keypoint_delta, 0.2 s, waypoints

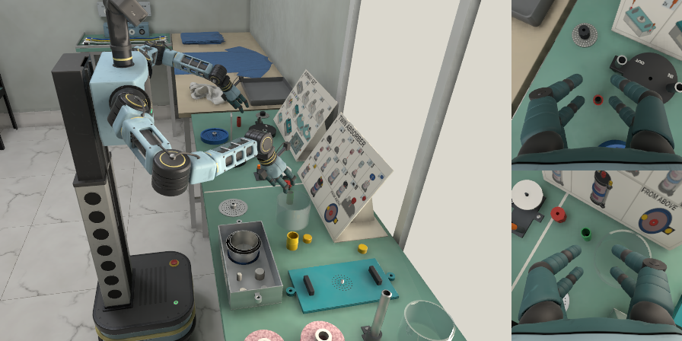R 114 755 1115, 41 86 30, 65 -4 -76, 41, tips 19 -29 131, 19 28 131, -19 29 131, -19 -29 131. L -49 781 1811, 47 82 33, 58 0 -81, 37, tips 19 26 131, 19 -27 132, -19 -26 131, -19 27 132. Base. Camera 885, 2 54 84, 100 -3 0

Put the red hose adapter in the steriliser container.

R524498520476501505486502528t500500500i500499500m500500500r500499500 L500500500497500504503500496t500500500i500500500m500500500r500500500 B500500500
